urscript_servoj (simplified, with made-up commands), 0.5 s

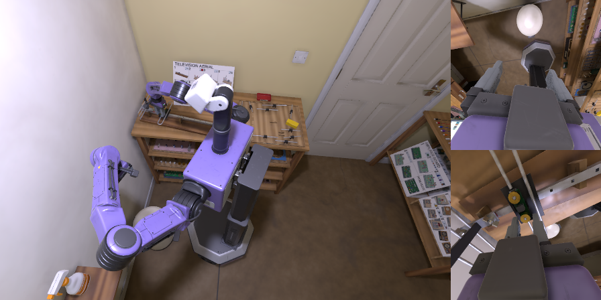R joints 112 -12 -30 68 58 -65 83, 610 -313 101, 0 0 -100, -100 4 0, 29. L joints 170 53 27 127 -24 -94 73, 379 251 323, 0 0 -100, 0 -100 0, 94. Torso joints 786. Base. Camera -140 479 1233, 18 -53 -83, -91 -41 6
right: servoj([1.9470, -0.2114, -0.5239, 1.1812, 1.0112, -1.1282, 1.4452])
right: rq_move(177)
left: servoj([2.9617, 0.9260, 0.4714, 2.2084, -0.4229, -1.6470, 1.2815])
left: rq_move(0)
set_torso([0.786])
set_base([0.000, 0.000, 0.0000])

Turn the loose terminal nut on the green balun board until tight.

right: servoj([2.0083, -0.1503, -0.4182, 1.2357, 0.8546, -1.0539, 0.4542])
left: servoj([2.9637, 0.9249, 0.4722, 2.2063, -0.4188, -1.6502, 1.2813])
set_torso([0.784])
set_base([0.000, 0.000, 0.0001])
